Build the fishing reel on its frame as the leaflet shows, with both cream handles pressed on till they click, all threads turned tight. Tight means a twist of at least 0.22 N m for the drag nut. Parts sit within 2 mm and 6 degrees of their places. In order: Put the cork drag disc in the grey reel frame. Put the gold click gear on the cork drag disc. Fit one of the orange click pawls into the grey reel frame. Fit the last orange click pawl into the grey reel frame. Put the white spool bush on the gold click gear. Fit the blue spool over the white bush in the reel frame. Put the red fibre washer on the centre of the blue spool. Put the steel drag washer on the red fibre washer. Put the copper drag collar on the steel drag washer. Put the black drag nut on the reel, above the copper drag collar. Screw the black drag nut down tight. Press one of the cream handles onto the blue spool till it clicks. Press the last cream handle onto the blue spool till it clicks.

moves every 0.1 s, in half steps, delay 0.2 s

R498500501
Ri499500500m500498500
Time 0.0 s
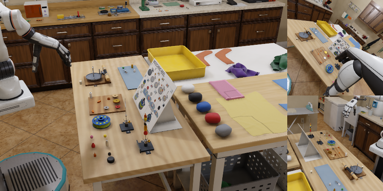C528 R380653620500600501586500550136t521485675i530648677m506649678r482650673l460647646e293596680

Ri497500500m500473498r500485502l500497502
R501498502i494500500m501437479r501441491l502469509
Ri493500499m502422446r502416458l509424494
Rm503443438r503427424l511413455
Rm502475455r501465432l506443432
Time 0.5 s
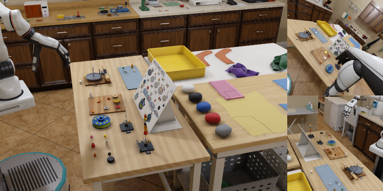C528 R380653619500600501586500550119t521485675i526648677m506602667r483610671l461628653e293596680

Rm501495482r501493463l502483450
Rm500498491l501500480
Ri499501500m500500493r501501498l501501493
R499486506500504500500t500506501i499496500l501501495
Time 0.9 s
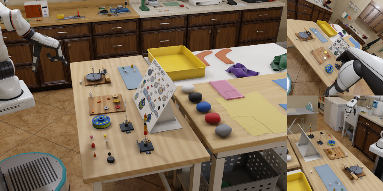C528 R380653619500600501586500550097t521484675i522643678m509562612r485556596l469554590e293596680

R503464510500510500500t500511501i500490500
R509460526500514500500t500513501i500488500
R518476544500516500500t500513500i500489500
R531494567499520498500t500513500i500488500
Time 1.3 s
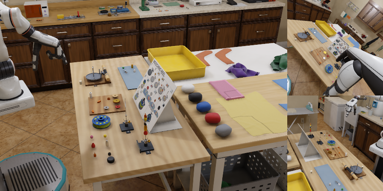C528 R381649621500600501589500546085t522493676i521635678m508562605r486557594l470555585e292596683

R538504584499524498500t500513500i500488500
R543504596499526498500t500513500i500489500
R543502596499526498500t500512500i500488496
R543498596500526497500t500510499i500488490
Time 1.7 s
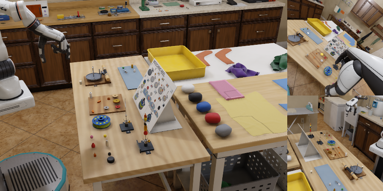C528 R388648636499600501595501531061t522508677i521621678m509562605r486557594l470555585e283596692

R541496594500526497500t500509494i501488482
R543492593500526497500t500510487i501492485
R542492591501526494500t501509484i501497491
R534498575501522494500t500504491i501498495
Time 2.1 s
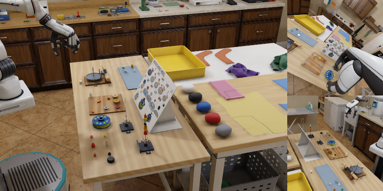C528 R397648656498600500599502511039t522522673i522604664m509562605r486557594l470555585e275596694

R523512553500516497500t501504490
R514522532502512499500t501505495i501497498
R506524515502510499500t503502495i500500499
R502520503t503500498i500501500
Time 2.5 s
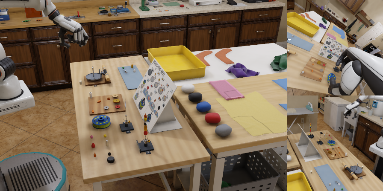C528 R403649670499600500600501496030t523530658i523601656m509562605r486557594l470555585e272597693

R499514498500504497500t500499499
R499510498t498500499
hold
hold
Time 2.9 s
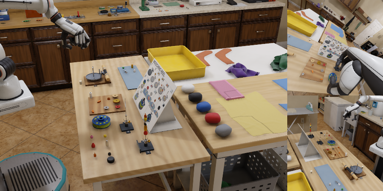C528 R404653671500600501600500491029t525532655i523601656m509562605r486557594l470555585e270597693

hold
B504499500
B516495500
B531490500
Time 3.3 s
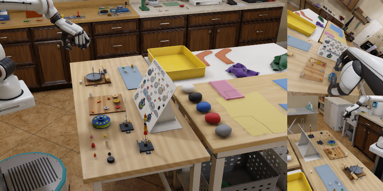C528 R404653671501600501600499492028t523532654i523601656m509562605r486557594l470555585e271597693

B543486500
R507504502500500503500 B550484500
B553483500
B549484500
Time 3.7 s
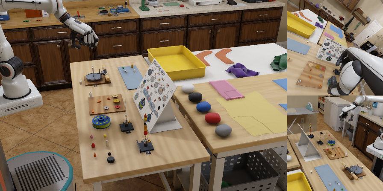C528 R422653675501600501600499491028t523532654i523601656m509562605r486557594l470555585e288597697

B542487500
B529491500
B515495500
hold
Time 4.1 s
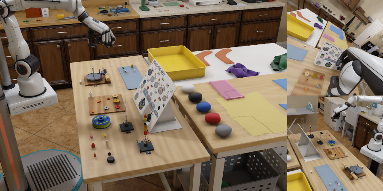C528 R441654679500600501600501491028t523532654i523601656m509562605r486557594l470555585e307597701

hold
hold
hold
hold
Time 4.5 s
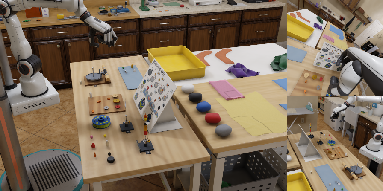C528 R441653679500600501600500491028t523532654i523601656m509562605r486557594l470555585e308597701

hold
hold
R500500500
R500508500e500508500
R500522500e500522500
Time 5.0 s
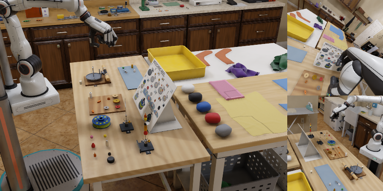C528 R442654679500600501600500491028t523532654i523601656m509562605r486557594l470555585e308597701

R498534501e500536500
R498544501e500542500
R500552500e498542501
R500548500e500542500
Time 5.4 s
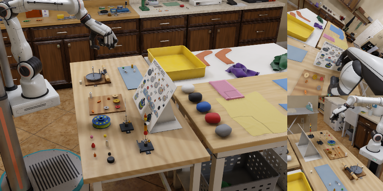C528 R442659679500600501600500491028t523532654i523601656m509562605r486557594l470555585e308604701

R500546500e500544500
R500538500e500542500
R499540498e500542500
R499540498e500542500
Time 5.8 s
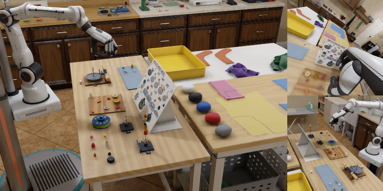C528 R442670679500600501600500491028t523532654i523601656m509562605r486557594l470555585e308613701

R500540500e500542500
R500540500e500540500
R498538501e500540500
R498540501e500542500
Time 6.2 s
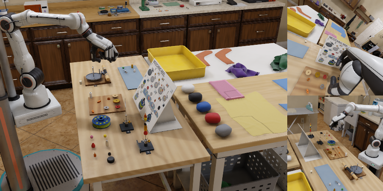C528 R442679679500600501600500491028t523532654i523601656m509562605r486557594l470555585e308622701

R500540500e500542500
R500536500e500540500
R500526500e500540500
R500516500e500528500
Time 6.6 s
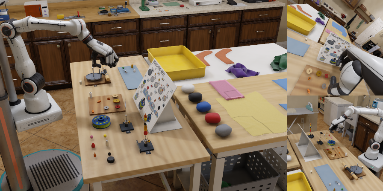C528 R441688679500600501600500491028t523532654i523601656m509562605r486557594l470555585e308631701

hold
hold
hold
hold
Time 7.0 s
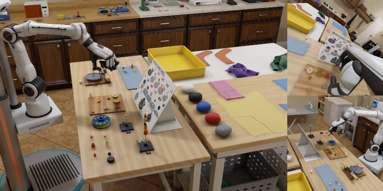C528 R442691679500600501600500491028t523532654i523601656m509562605r486557594l470555585e308634701

hold
R509522518500504500500
R518548537502508499500
R522572549503512500500
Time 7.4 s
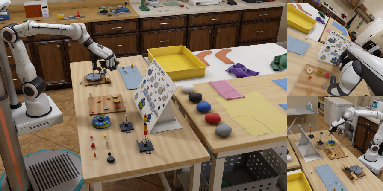C528 R442692680500600501600500490028t523532654i523601656m509562605r486557594l470555585e308634701

R523582550503514500500
R523590550503516498500
R522594549503516498500
R522594546503514498500
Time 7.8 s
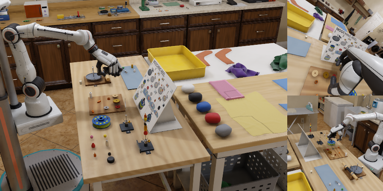C528 R447709691500600503598501480028t523532654i523601656m509562605r486557594l470555585e311634698

R520590543503514498500
R514576532503512498500
R509558521500508497500
R504542512500506497500
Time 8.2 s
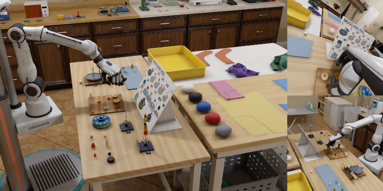C528 R451728700501600504595501470028t523532654i523601656m509562605r486557594l470555585e320633697

R501530504502504499500
R500520500502504499500
R499514498
hold
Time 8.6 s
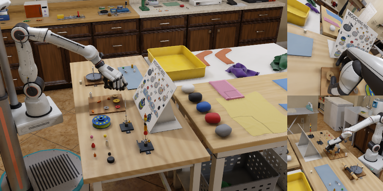C528 R452736701501600505594500466028t523532654i523601656m509562605r486557594l470555585e323633697

R499502498
hold
hold
R500498500
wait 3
R494512499
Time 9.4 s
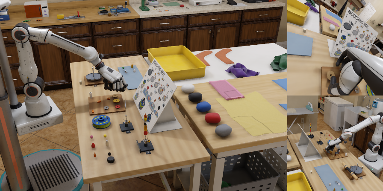C528 R452737701502600505594500466028t523532654i523601656m509562605r486557594l470555585e323633697

R490526497500500503500
R493532498
R497532500
R498526501
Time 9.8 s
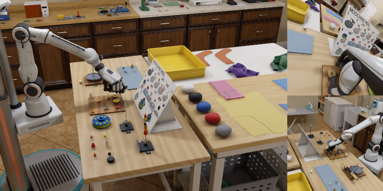C528 R451741701501600505594501466028t523532654i523601656m509562605r486557594l470555585e325633697

R500518500
R499512498
R499510498
hold
